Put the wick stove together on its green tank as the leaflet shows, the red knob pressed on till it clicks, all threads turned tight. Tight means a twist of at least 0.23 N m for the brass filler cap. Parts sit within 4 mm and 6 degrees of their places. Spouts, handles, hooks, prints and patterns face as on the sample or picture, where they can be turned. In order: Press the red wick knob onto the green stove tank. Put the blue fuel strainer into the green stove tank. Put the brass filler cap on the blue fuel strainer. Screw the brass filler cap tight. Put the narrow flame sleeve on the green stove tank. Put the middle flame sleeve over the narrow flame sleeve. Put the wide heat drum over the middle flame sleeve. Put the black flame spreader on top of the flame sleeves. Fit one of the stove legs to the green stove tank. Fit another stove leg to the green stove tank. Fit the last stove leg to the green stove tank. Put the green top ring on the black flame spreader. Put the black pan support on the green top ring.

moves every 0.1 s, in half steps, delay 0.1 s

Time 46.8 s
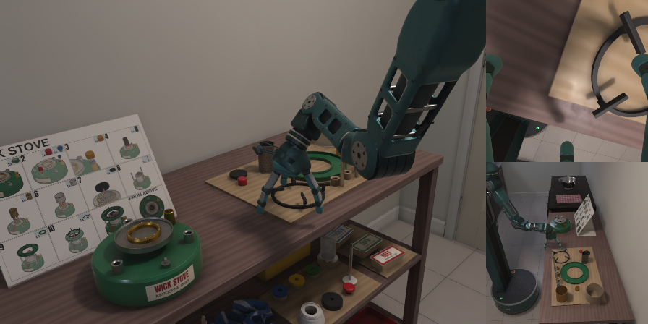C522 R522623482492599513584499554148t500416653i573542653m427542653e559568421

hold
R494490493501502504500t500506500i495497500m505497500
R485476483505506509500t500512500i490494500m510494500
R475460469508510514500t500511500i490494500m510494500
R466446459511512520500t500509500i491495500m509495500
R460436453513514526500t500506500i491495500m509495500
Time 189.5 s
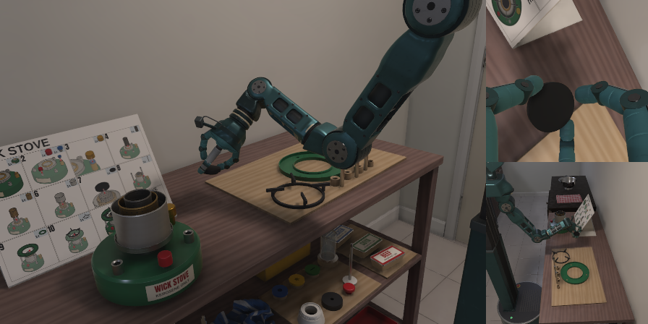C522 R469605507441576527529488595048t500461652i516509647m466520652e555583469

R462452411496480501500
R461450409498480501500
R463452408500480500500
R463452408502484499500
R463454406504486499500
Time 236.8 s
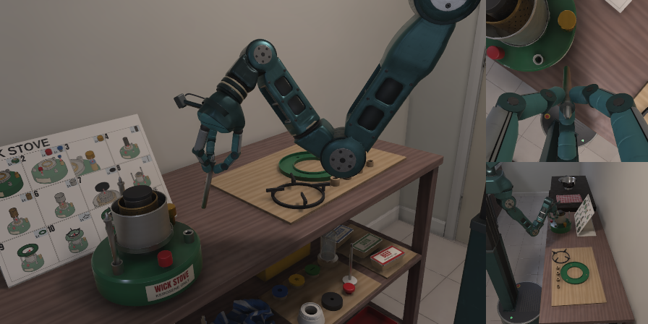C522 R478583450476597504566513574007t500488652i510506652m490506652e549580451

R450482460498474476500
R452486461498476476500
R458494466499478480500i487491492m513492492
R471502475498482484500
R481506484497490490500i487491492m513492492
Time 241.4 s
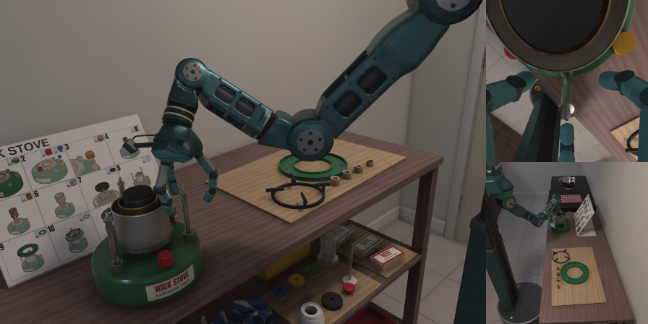C522 R465594438500600500546500589079t500452653i542524653m459524653e531568447

R494448533505504509500
R490450556506506515500
R489460575507508519500
R488472588508510521500
R487480592508510523500
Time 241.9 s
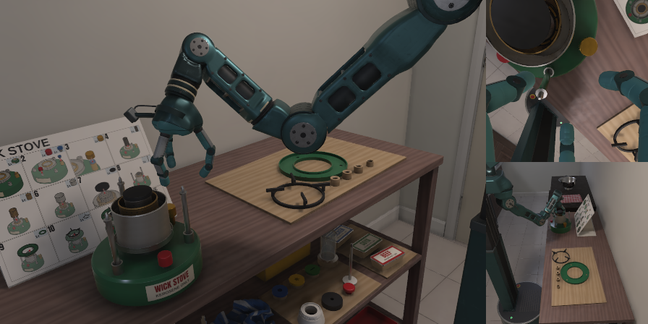C522 R463582449490599505550501587079t500452653i542524653m459524653e529565452

R486484595509510527500
R485486599509510527500
R486490603510512528500
R487492607508512529500
R493496607508512529500
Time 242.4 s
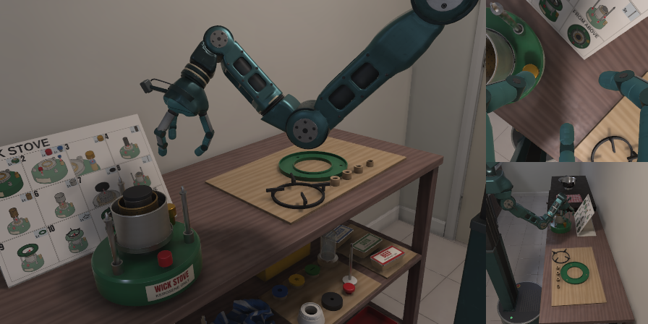C522 R458578475468594514557507582079t500452653i542524653m459524653e534567463

R504500607507514527500
R518504605507516525500
R533510601506518523500
R548516595505520519500
R562522585502520516500
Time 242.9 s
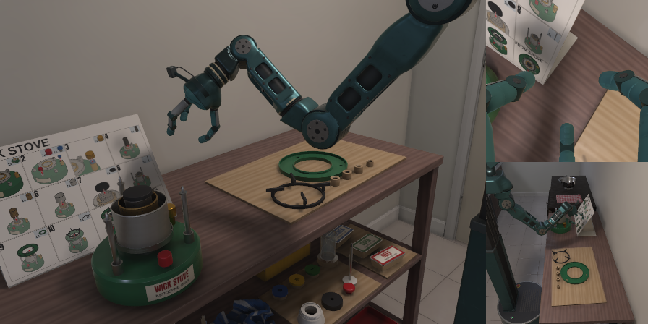C522 R461578504450583525565517574079t500452653i542524653m459524653e545572471

R573524574501520512500
R585528562502520508500
R590532551501520504500
R594534541500520500500
R596534534499520498500
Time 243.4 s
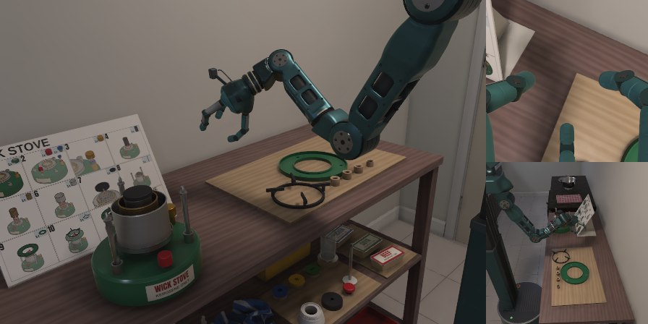C522 R481585523447577536575523562079t500452653i542524653m459524653e561580471

R598534532497520497500
R598536532497520497500
R596536533497518495500
R596534534494516493500
R595534537494516491500
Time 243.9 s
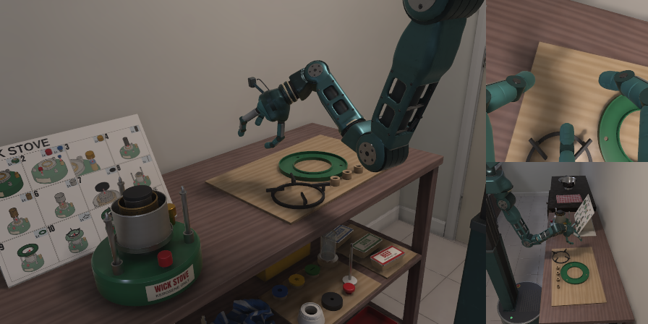C522 R507594532456579543585523547079t500452653i542524653m459524653e575585465

R593534539492514492500
R594534541489512489500
R593534546486510487500
R591534548483510484500
R590532551481508482500
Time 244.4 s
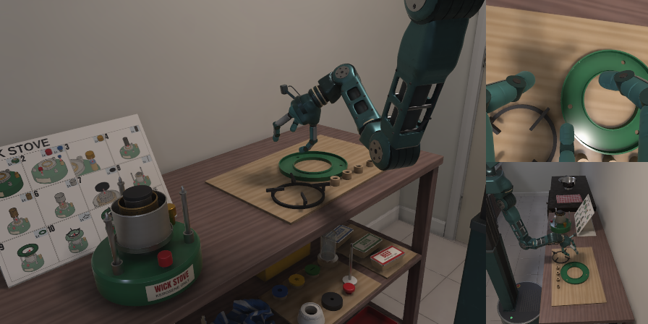C522 R536604543469587538592519533079t500452653i542524653m459524653e582584470

R587530555478504479500
R586530558473502478500
R582532561471502477500
R580534559471500477500
R577534556471500477500
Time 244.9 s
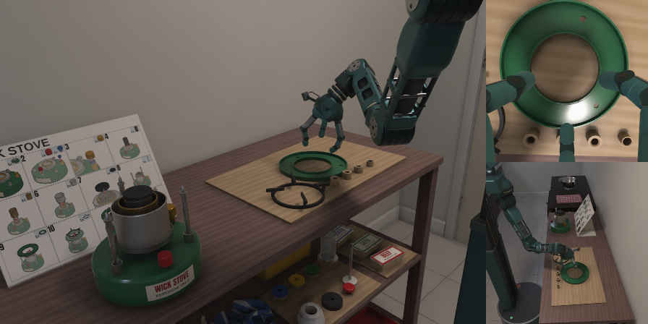C522 R557612556485597520596509528079t500452653i542524653m459524653e585577486

R566536547476500479500
R546534531484500486500
R527526518490500492500
R512514507
hold
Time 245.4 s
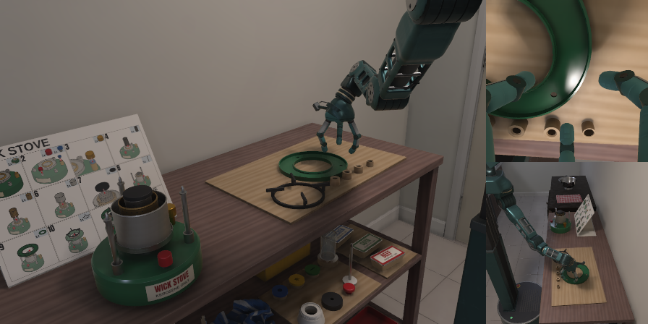C522 R573621567499600500596500527079t500452653i542524653m459524653e589561505

R498500499
hold
R498504499
R499516498499500498500
R501528498
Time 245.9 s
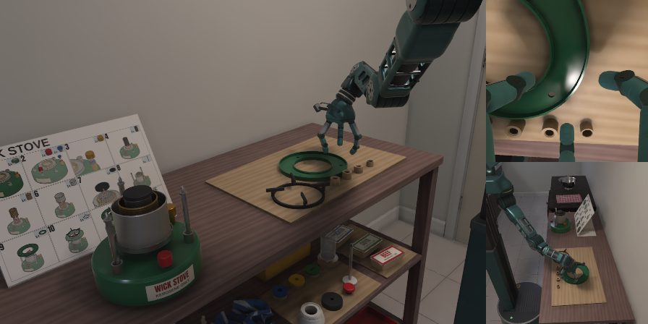C522 R573622567500600500596500527079t500452653i542524653m459524653e589561505

R501538498
R502540499
R500534500
R500524500
R500512500
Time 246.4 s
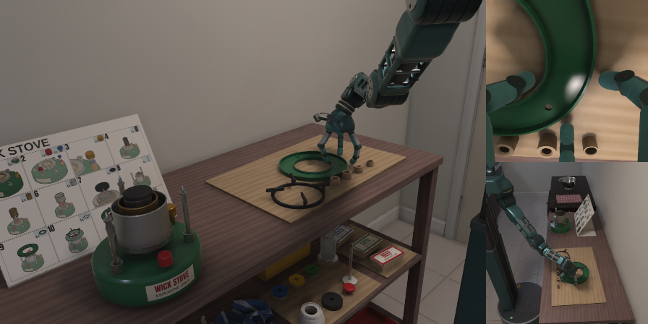C522 R573631566501600500596499527079t500452653i542524653m459524653e589559506

R500504500
hold
hold
Rt500505500i496498500m504498500
hold
Rt500505500i496497500
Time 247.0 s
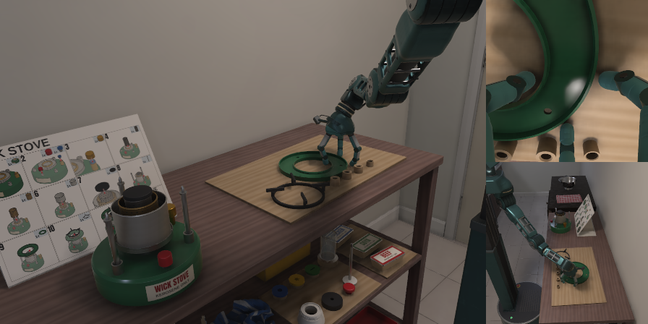C522 R573632566501600500596499527079t500453653i541524652m458524653e588559507

Rt500505500i496497500m504497500
Rt500505500i496497500
Rt500505500i496497500m504497500
Rt500500499i496497500m504497500
Rt500499500i496497500m504497500
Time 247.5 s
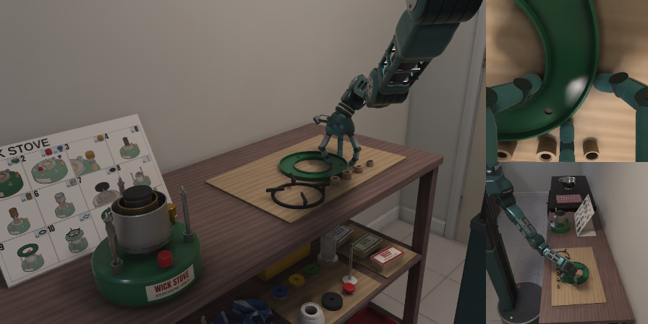C522 R573632566501600500596499527067t500459653i536521653m462522653e588559507

Ri495497500m504497500
Rm504497500
Ri495497500m504497500
Ri499499500m504497500
Rm505497500
hold
Rm505497500
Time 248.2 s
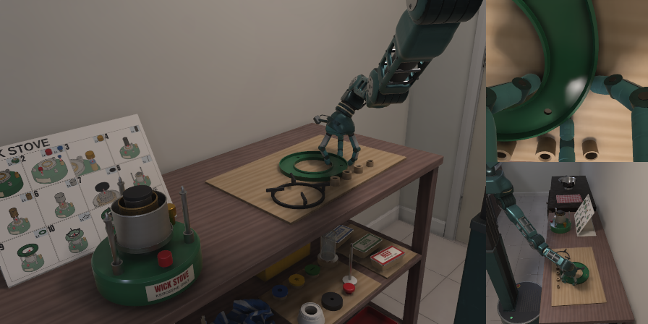C522 R573632566501600500596499527061t500458653i532518653m467519653e588559507

hold
Rm505497500
Rt500511498i487492496m513493496
Rt500524493i471483487m528484487
Rt500536485i460477475m539478475
R498496501t500537484
R498478501499500498500t500537485i467480478m531482480
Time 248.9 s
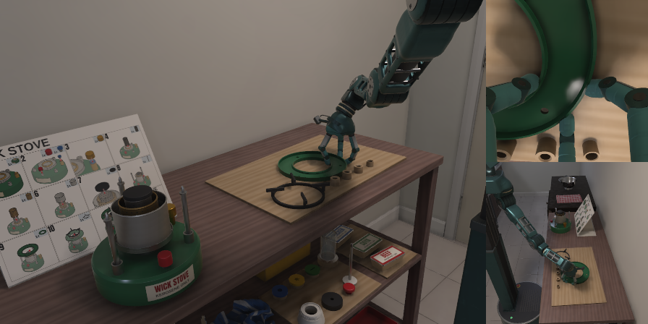C522 R573632566500600500596500527047t500456652i523513650m478512649e589559507

R495456497i473483482m524485485
R486440493t500541484i475483484m522485486
R471436485500498500500i477483486m521485487
R452440475t500542484i477483486m520484487
R433454464499498502500i478482485m520483487
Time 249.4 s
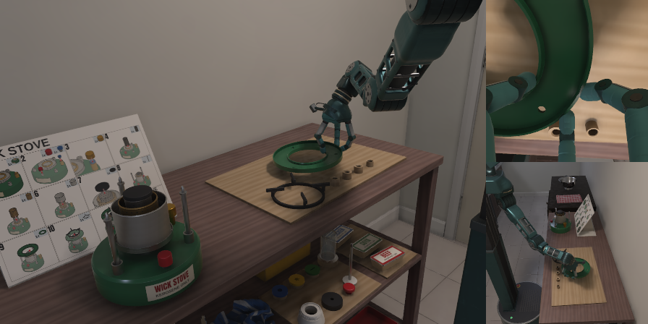C522 R569619564502600500596498528044t500454653i520512648m481511648e587562504

R421466459499496502500i478481485m519483487
R414474457499496502500i479480485m519482487
R409478454i479479485m518481487
R410480449499498502500i480479485m518481487
R411478445499496502500i480479486m517481488
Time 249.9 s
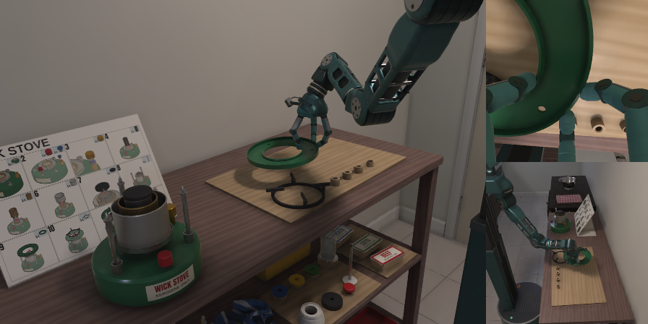C522 R547612553502600500595499530044t500454653i520512649m481511648e577569496

R414476442499496504500i481478486m517480488
R418472439499496504500t500542483i481478486m516480488
R421470436499496502500i482478486m515480488
R422466434499496502500i482477486m515480489
R426466431499496502500i483477486m514479489
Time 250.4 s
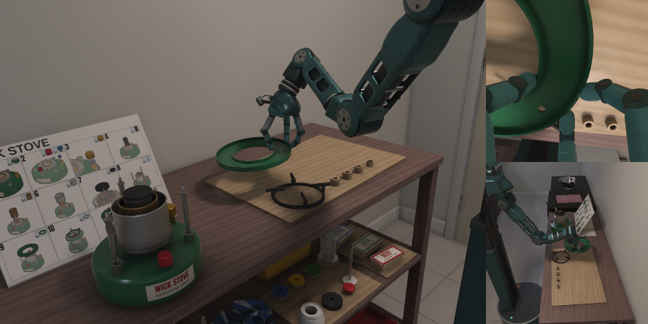C522 R524605537501600500594499534044t500454653i520512649m481511648e567572488

R429464428497496503500i483477487m513479489
R432462425497496505500i484477487m513479490
R436458424499496504500i484476487m512479490
R438458423499496502500i485476487m512479490
R438458423499496502500i485476488m511478491
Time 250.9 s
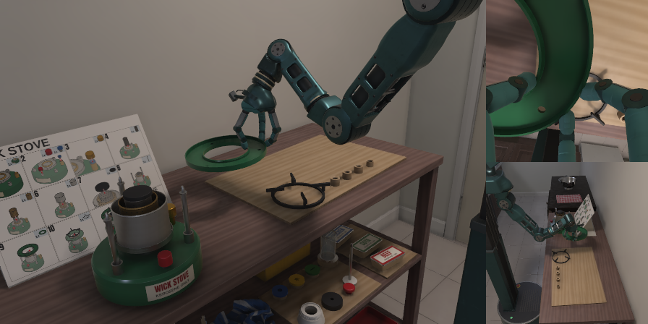C522 R506595517500600499593500537044t500454653i520512649m481511648e557573481

R440460421i486476488m510478491
R441462418499496502500i487475488m510478491
R442464416499496502500i487475488m509478491
R442466416497496503500i487475488m509478491
R444468415i487475488m509478491
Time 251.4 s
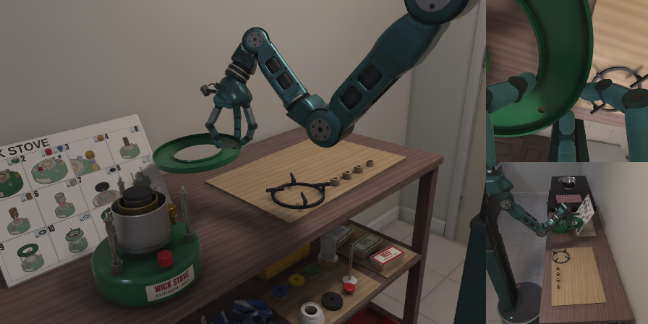C522 R489585496500600499592501540044t500454653i520512649m481511648e546571474

R448470412499496504500t500542482i487475488m509478491
R449472410499496504500i487475488m509478491
R451474408499496502500i487475488m509478491
R454480407499496502500i487475488m509478491
R456482406499496502500i487475488m509478491
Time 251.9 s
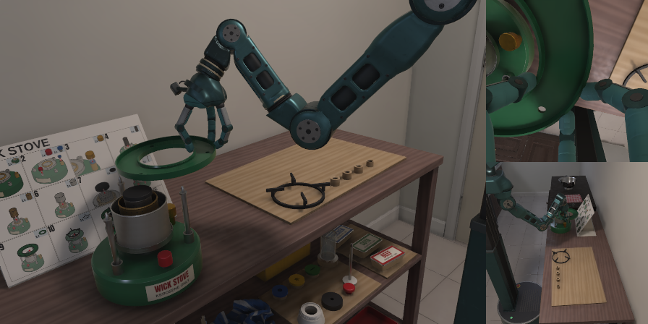C522 R475578472499600499590502543044t500454652i520512649m481511648e536568464

R457486408499496502500i487475488m509478491
R460490411i487475488m509478491
R464496420499498504500i487475488m509478491
R474504443i487475488m509478491
R485508467497498503500i487475489m509478492
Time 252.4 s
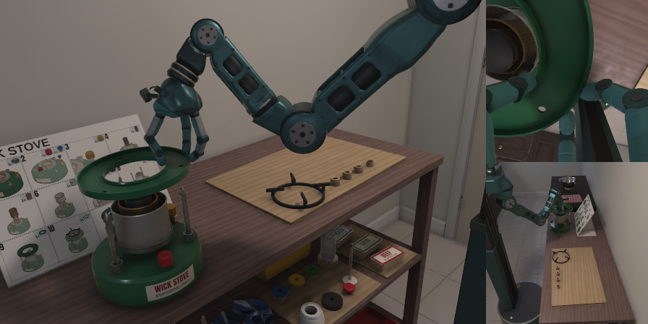C522 R464576449498600499589502546044t500454652i520512649m481511648e528565451

R494506487i487475489m509478492
Ri487475489m509478492
Ri487475489m509478492
Ri487475489m509478492
R502504501499498504500i487475489m509478492
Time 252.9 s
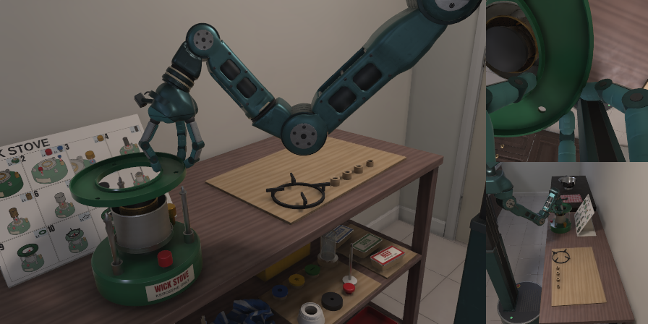C522 R463578446498600498589503546044t500454652i521512649m481511648e528565449

R510518506498496507500i487475489m509478492
R515530509498494507500t500542482i487475489m509478492
R510530508i487475489m509478492
R503526503i487475489m509478492
R500522500i487475489m509478492
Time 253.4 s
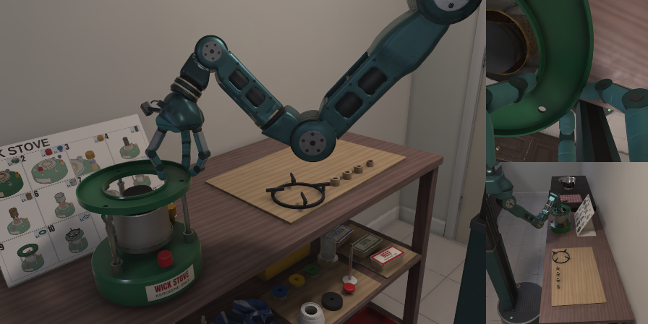C522 R465584447495600497587506549045t500454652i521512649m481511648e533569450

R499518498499500502500i487475489m509478492
R500514500i487475489m509478492
R502512501i487475489m509478492
Ri487475489m509478492
R500500500i487475489m509478492
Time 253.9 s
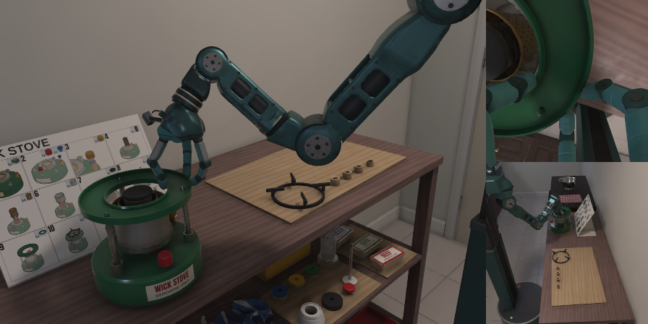C522 R465589447495600496587506549045t500454652i521512649m481511648e536571450

Ri487475489m509478492
Ri487475489m509478492
R500500500500500500500t500527492i489487494m508489496
Rt500505499i498497499m501497499
Rt500499500i501500500m499500500
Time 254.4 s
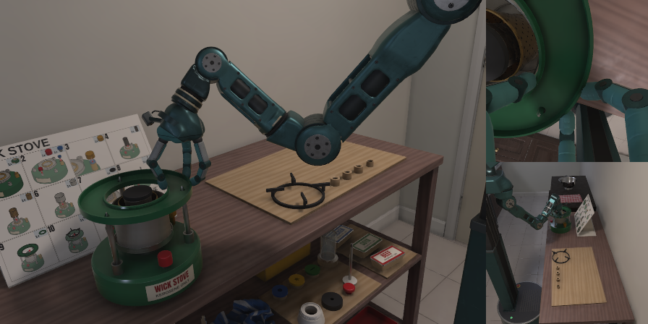C522 R465589447495600497587506549045t500454652i521512649m481511649e535571450

Rt500499500i501501500m499501500
Rt500499500i502501500m498501500
Rt500499500i502501500m498501500
Rt500494500i511507502m488507502
Rt500492500i520511502m481511503
Rt500495500i517510502
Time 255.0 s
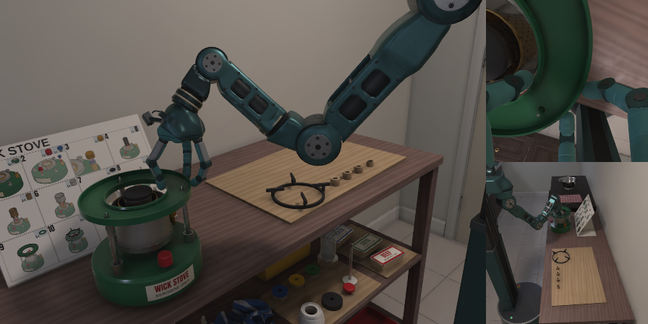C522 R465589447495600496587506549054t500449652i525514650m477513649e536571450

Rt500500499i510506501m489507502
Rt500504500
R500498500t500505500i501501501m497502501
Rt500505500
Rt500504500
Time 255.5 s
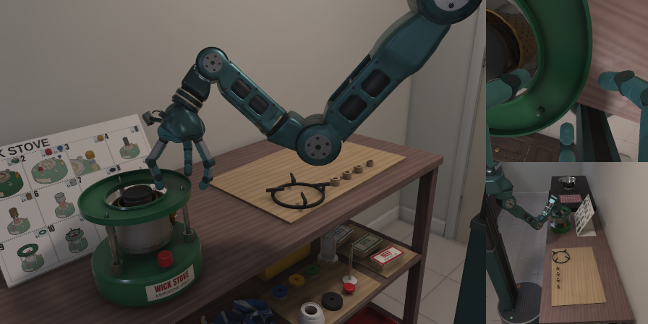C522 R465589447495600496587506549082t500447652i541524652m459523652e536571450

R502494499t500503500
R502480499
R500468500
R500464500
R500470500
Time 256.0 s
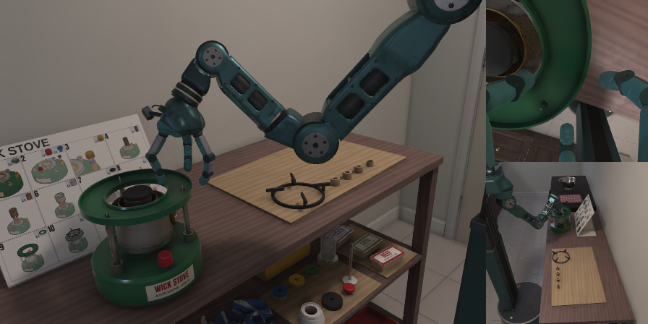C522 R465585447494600496587507549080t500451652i542524653m458524653e534570450

R500484500
hold
hold
R512500507502500506500t500496500i504502500m496502500
R526502514504500515500t500490500i509505500m491505500
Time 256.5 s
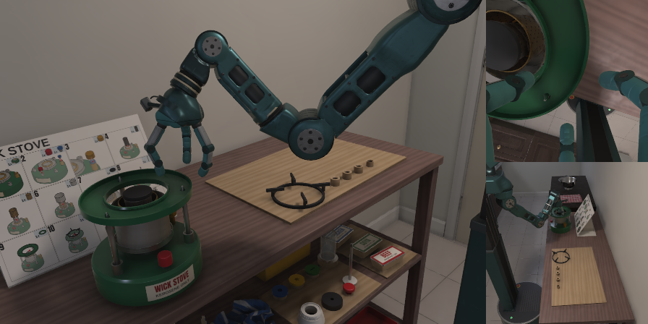C522 R465581447495600496587507549080t500451652i542524653m458524653e532568450

R544506524504498524500t500485500i513508500m487508500
R556506531504498532500t500483500i516509500m484509500
R565506534505500536500t500483500i516509499m484509499
R570508537507502535500t500485500i516509499m484509499
R576510546509504533500t500488500i513507499m488507499
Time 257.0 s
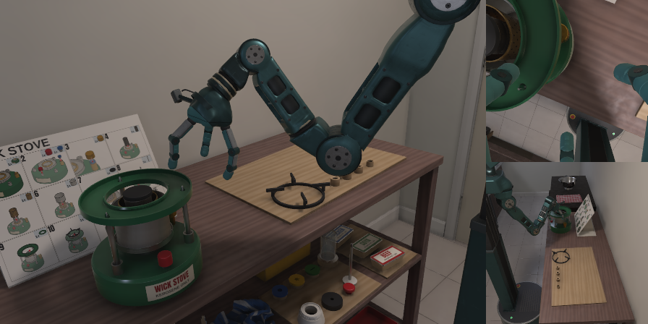C522 R476582454471596500583525550119t500432653i559534653m441534653e550580451

R581512557508508529500t500491500
R583510565506516521500t500494500i503502500
R583510569504520514500t500498500
R577514573503524503500
R572520576500526494500
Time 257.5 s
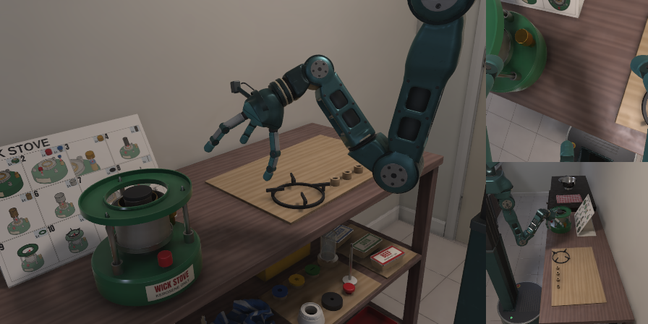C522 R497584469450586510580541544148t500417652i571541652m429541652e579589446

R564530578496524486500
R558540580493522481500
R552552579489518474500
R545560575485514469500
R535564569485510467500
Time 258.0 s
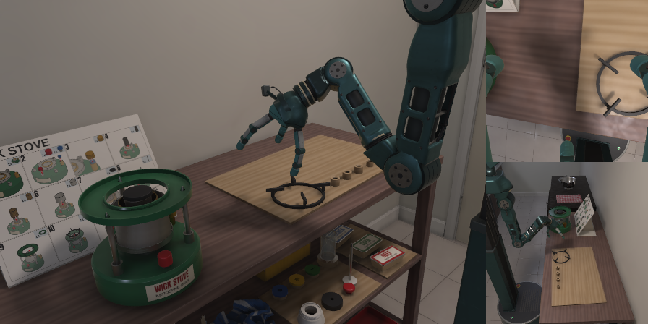C522 R515593490463592515591532525147t500418652i571541652m429541652e583589447

R529566563484508465500
R526568557485508467500
R524568552488508470500
R519558539490506478500
R510542522494502487500
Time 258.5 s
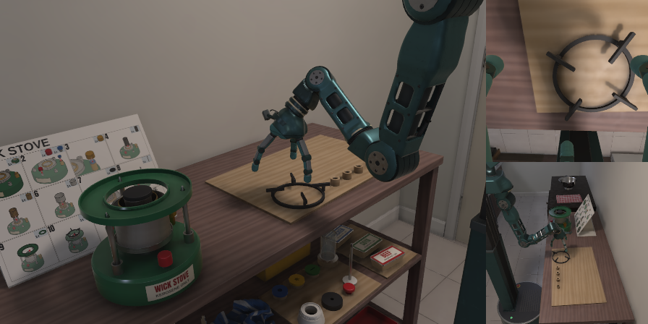C522 R524611506493600503599507514147t500418652i571541652m429541652e577587458

R505522511498500494500
hold
hold
hold
R500512500501502498500
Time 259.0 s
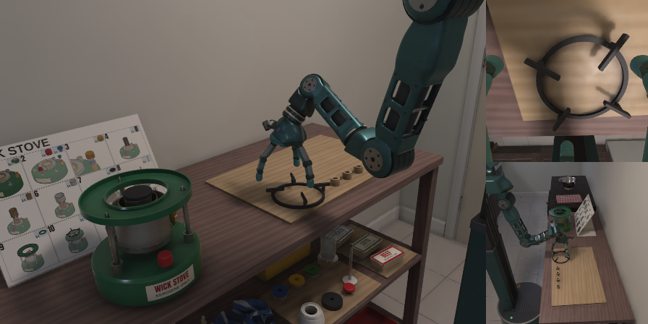C522 R525617509499600500599501513147t500418652i571541652m429541652e575586460

R502524501501504498500
R502536499
R502538499499502498500
R500534500
R500526500
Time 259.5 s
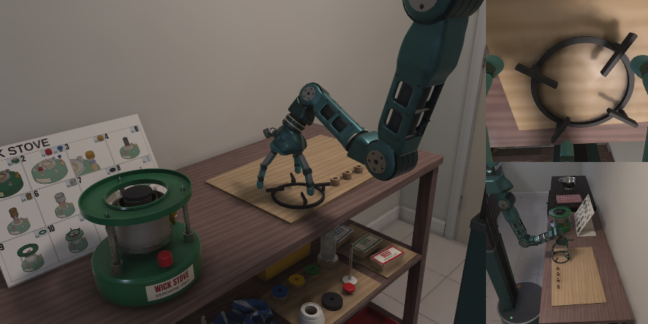C522 R526624509501600500599499511147t500418652i571541652m429541652e577587458

R500516500
hold
hold
hold
Rt500506500i494497500m506497500
Rt500512500i490494500m511494500
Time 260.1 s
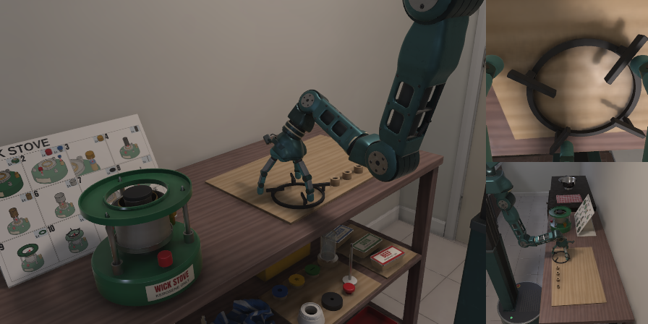C522 R526627509501600500599499511147t500418652i571541652m429541652e577587457

Rt500512500i489494500m511494500
Rt500509500i490494500m511494500
Rt500498501i498499501m503498501
Rt500504502i491495502m510494502
Rt500512503i485491502m516490502
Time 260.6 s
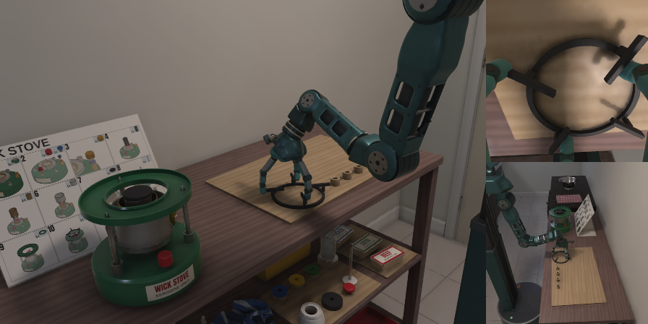C522 R526627509501600500599499511126t500425653i560535653m440535652e577587457

Rt500515503i484490502m517490502
Rt500521502i484489500m517489500
Rt500523501i487490499m513490499
Rt500521501i489490499m511491499
Ri490490499m510490499
Ri491490500m510489500
Ri491489500m509489500
Ri492488500m508488500
R499488498501500502500i492487499m508487499
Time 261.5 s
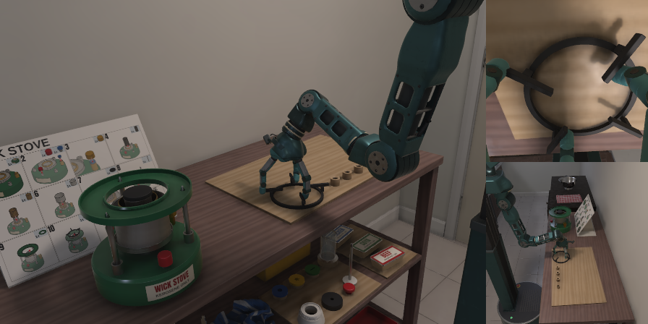C522 R526627509501600500599499511115t500424652i553530653m448530653e577587457

R498470499501498502500i493486499m507486499
R490452492504494507500i494486499m507486499
R476436481508486514500i496487500m505486500
R469430471510480520500t500520502i498488500m503488500
R465428468510478522500t500519502i499489500m502489500
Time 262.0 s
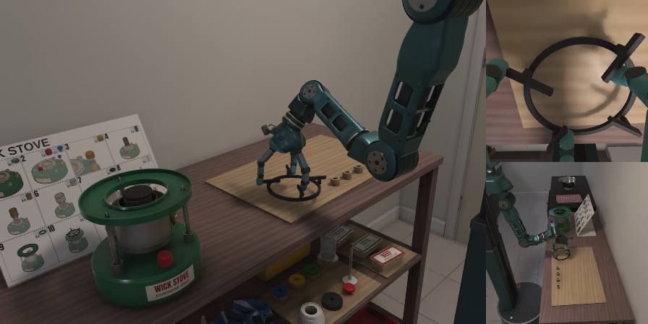C522 R523618507495600503599504516114t500424652i552530653m448530653e577587457

R463432469512478524500t500518502i499490500m501490500
R463434469514476523500i499491500m501491500
R462436467516476523500t500517502i499491500m501491500
R460436467516478523500i500491500m501491500
R457438464516478523500i500491500m501491500
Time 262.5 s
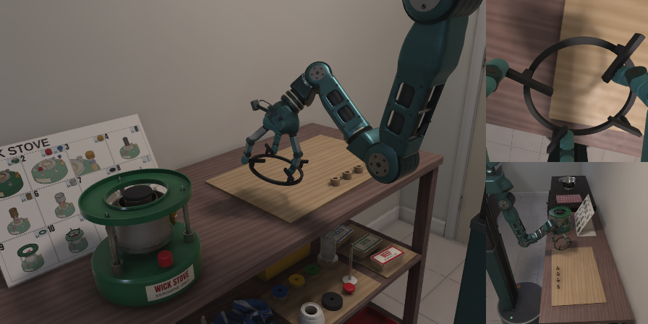C522 R513600499473595512590521538115t500424651i553530653m448530653e577587456

R457438462516476523500i500492500m501491500
R451438457518476520500t500517503i499491500m501491500
R445438450517476518500i499491500m501491500
R441442443515474517500i499491500m502491500
R438448438512472515500t500518502i499490500m502490500
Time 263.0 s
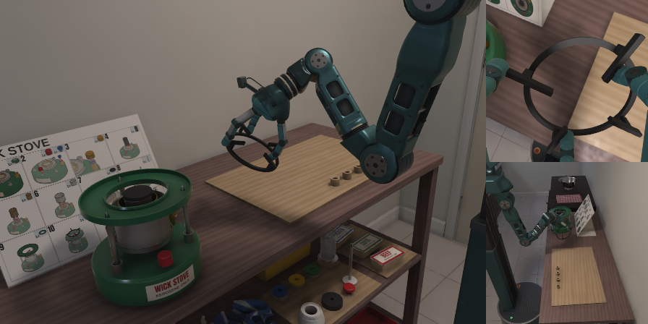C522 R499584488452586519575528560115t500424651i553530653m447530653e573587456

R437454434509474512500t500519502i498489500m503489500
R434462431506476509500i498489500m503488500
R433468427503476503500t500519503i498489500m503489500
R432474425502474499500i498489500m502489500
R430478425503474495500t500518503i499490500m502490500
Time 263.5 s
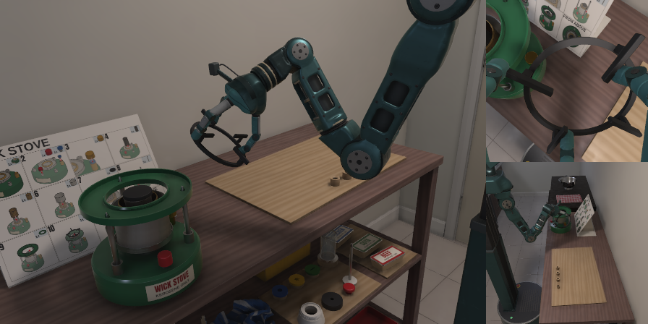C522 R481573470441580513555529578115t500424651i553530653m448530653e561584457

R429482426503474489500i499490500m502490500
R431484427504476482500i499490500m502490500
R434488433506476478500t500519502i499490500m502489500
R438490440508478475500i498489500m502489500
R445494448507480471500i498489500m502489500
